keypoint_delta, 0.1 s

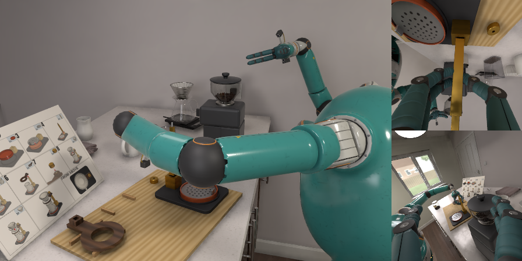R 255 187 1281, -77 7 -63, -59 30 75, 126, tips 0 -75 146, 12 74 147, -12 74 147. L -78 428 963, 42 61 68, -85 1 52, 12, tips 0 17 145, 12 -12 146, -12 -12 146. Base. Camera 579, 0 35 94, 100 1 0

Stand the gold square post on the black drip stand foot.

R500500500 L499503501511500494491500507t500477489i500519491m500519491 B500500500
